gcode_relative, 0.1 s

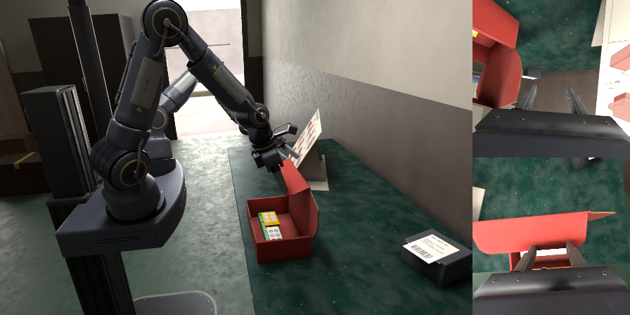R 481 -114 220, 34 0 -94, 0 -100 0, 60. L 588 150 182, 66 -56 -50, 64 76 0, 59. Base. Camera 301 -892 622, 6 93 -37, 99 -9 -6

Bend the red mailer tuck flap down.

T1 G91 G1 X-2.3 Y-1.7 Z15.0 A0.0 B0.0 C0.0 S60.2
T2 G91 G1 X0.3 Y0.4 Z-0.2
